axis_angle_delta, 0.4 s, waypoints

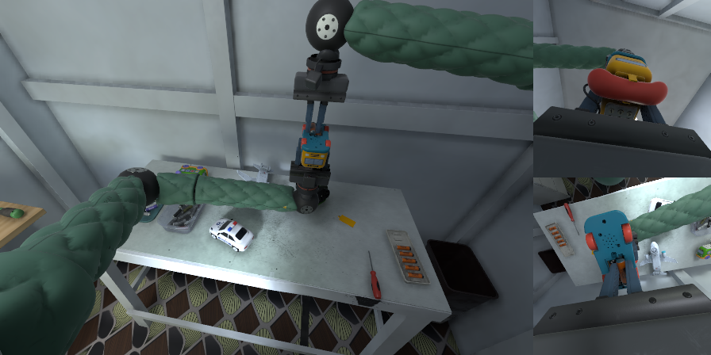R 655 -20 444, 1 1 -100, 0 100 1, 13. L 651 -28 397, 0 0 100, -1 100 0, 57. Base. Head 9 39. Camera 149 13 689, 76 13 -64, 16 -99 0

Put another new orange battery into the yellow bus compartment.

right position: -0.1 0.0 0.1; rotation: -0.99 -0.06 -0.10 0.1; gripper: 2.8
left position: 0.0 0.0 0.1; gripper: 4.7
